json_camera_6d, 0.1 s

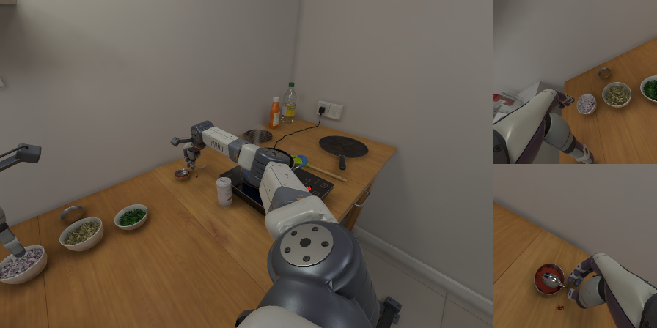R -248 5 899, -7 86 51, -60 -45 67, 8, tips 15 35 125, 24 58 126, 6 59 126, -10 40 64, -21 39 58. L -469 144 386, 0 84 55, 89 25 -38, 96, tips 15 12 123, 21 -106 124, 4 -106 125, -13 -107 122, -28 -104 102. Base. Head -63 33. Camera 1343, 0 -84 -55
{"right": {"position": [-0.248, 0.005, 0.899], "rotation": [-0.800, 0.256, -0.542, -0.596, -0.445, 0.668], "gripper": 0.008, "thumb": [0.015, 0.035, 0.125], "index": [0.024, 0.058, 0.126], "middle": [0.006, 0.059, 0.126], "ring": [-0.010, 0.040, 0.064], "little": [-0.021, 0.039, 0.058]}, "left": {"position": [-0.469, 0.144, 0.386], "rotation": [0.454, -0.487, 0.746, 0.891, 0.248, -0.381], "gripper": 0.096, "thumb": [0.015, 0.012, 0.123], "index": [0.021, -0.106, 0.124], "middle": [0.004, -0.106, 0.125], "ring": [-0.013, -0.107, 0.122], "little": [-0.028, -0.104, 0.102]}, "base": [0.000, 0.000, 0.000], "head": [-1.098, 0.577]}

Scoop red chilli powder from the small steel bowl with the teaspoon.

{"right": {"position": [-0.247, 0.003, 0.900], "rotation": [-0.746, 0.207, -0.633, -0.653, -0.414, 0.634], "gripper": 0.020, "thumb": [0.015, 0.030, 0.125], "index": [0.024, 0.064, 0.126], "middle": [0.006, 0.064, 0.125], "ring": [-0.010, 0.040, 0.066], "little": [-0.021, 0.039, 0.060]}, "left": {"position": [-0.469, 0.144, 0.386], "rotation": [0.455, -0.487, 0.746, 0.891, 0.247, -0.381], "gripper": 0.096, "thumb": [0.015, 0.012, 0.123], "index": [0.021, -0.106, 0.124], "middle": [0.004, -0.106, 0.125], "ring": [-0.013, -0.107, 0.122], "little": [-0.028, -0.104, 0.102]}, "base": [0.000, 0.000, 0.000], "head": [-1.097, 0.577]}
